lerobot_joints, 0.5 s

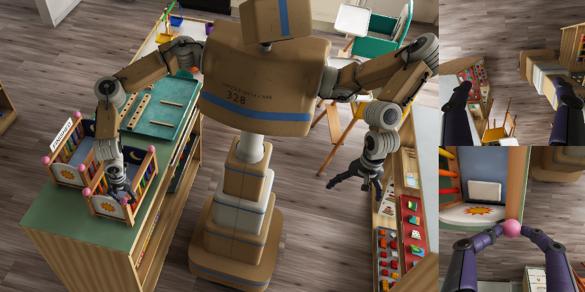R joints 74 46 -98 73 -68 -5 23, 409 -406 191, 0 0 -100, -7 100 0, 24, tips 0 -21 145, 0 20 146. L joints -18 146 15 120 -47 37 -118, 325 374 481, 0 0 -100, 0 -100 0, 126, tips 0 75 146, 0 -74 147. Torso joints 725. Base. Camera 1073 122 1439, -63 -15 -76, -28 96 4
{"right_j1.pos": 74.2, "right_j2.pos": 46.5, "right_j3.pos": -98.1, "right_j4.pos": 73.1, "right_j5.pos": -68.0, "right_j6.pos": -5.1, "right_j7.pos": 22.7, "right_grip.pos": 19, "right_thumb_x.pos": 0.0, "right_thumb_y.pos": -21.2, "right_thumb_z.pos": 145.2, "right_index_x.pos": 0.0, "right_index_y.pos": 19.6, "right_index_z.pos": 145.7, "left_j1.pos": -18.1, "left_j2.pos": 146.4, "left_j3.pos": 14.8, "left_j4.pos": 120.0, "left_j5.pos": -47.4, "left_j6.pos": 37.0, "left_j7.pos": -117.7, "left_grip.pos": 100, "left_thumb_x.pos": 0.0, "left_thumb_y.pos": 74.5, "left_thumb_z.pos": 146.0, "left_index_x.pos": 0.0, "left_index_y.pos": -74.1, "left_index_z.pos": 146.5, "t1.pos": 724.5, "forward.pos": 0.0, "left.pos": 0.0, "turn_left.pos": 0.0}

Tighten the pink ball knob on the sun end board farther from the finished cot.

{"right_j1.pos": 68.0, "right_j2.pos": 46.5, "right_j3.pos": -85.8, "right_j4.pos": 70.8, "right_j5.pos": -73.7, "right_j6.pos": -10.3, "right_j7.pos": 88.8, "right_grip.pos": 8, "right_thumb_x.pos": 0.0, "right_thumb_y.pos": -4.7, "right_thumb_z.pos": 138.7, "right_index_x.pos": 0.0, "right_index_y.pos": -2.4, "right_index_z.pos": 136.7, "left_j1.pos": -18.0, "left_j2.pos": 146.4, "left_j3.pos": 14.8, "left_j4.pos": 120.0, "left_j5.pos": -47.4, "left_j6.pos": 37.1, "left_j7.pos": -117.8, "left_grip.pos": 100, "left_thumb_x.pos": 0.0, "left_thumb_y.pos": 74.5, "left_thumb_z.pos": 146.0, "left_index_x.pos": 0.0, "left_index_y.pos": -74.1, "left_index_z.pos": 146.5, "t1.pos": 723.8, "forward.pos": 0.1, "left.pos": 0.0, "turn_left.pos": 0.0}
